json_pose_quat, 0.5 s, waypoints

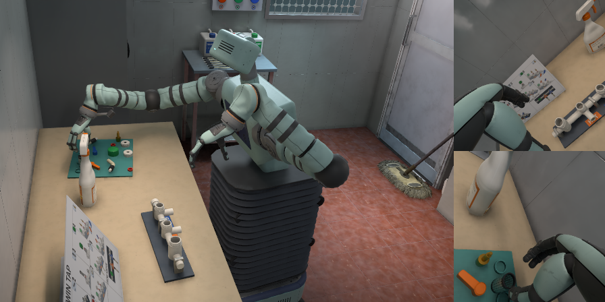R 677 -207 95, -1 -1 -100, 87 50 -1, 40, tips 13 13 104, 20 65 105, 5 66 105. L 406 364 330, -1 0 -100, -100 0 1, 81, tips 13 10 103, 18 -89 104, 3 -90 105. Base. Camera 830 1327 973, -38 -78 -50, -91 40 8
{"right": {"position": [0.677, -0.207, 0.095], "rotation": [0.002, -0.500, -0.866, 0.005], "gripper": 0.040, "thumb": [0.013, 0.013, 0.104], "index": [0.020, 0.065, 0.105], "middle": [0.005, 0.066, 0.105]}, "left": {"position": [0.406, 0.364, 0.330], "rotation": [0.003, 0.708, -0.706, -0.002], "gripper": 0.081, "thumb": [0.013, 0.010, 0.103], "index": [0.018, -0.089, 0.104], "middle": [0.003, -0.090, 0.105]}, "base": [0.000, 0.000, 0.000]}

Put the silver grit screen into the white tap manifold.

{"right": {"position": [0.680, -0.208, 0.052], "rotation": [0.003, -0.500, -0.866, 0.002], "gripper": 0.041, "thumb": [0.013, 0.012, 0.104], "middle": [0.005, 0.065, 0.105]}, "left": {"position": [0.406, 0.364, 0.329]}}
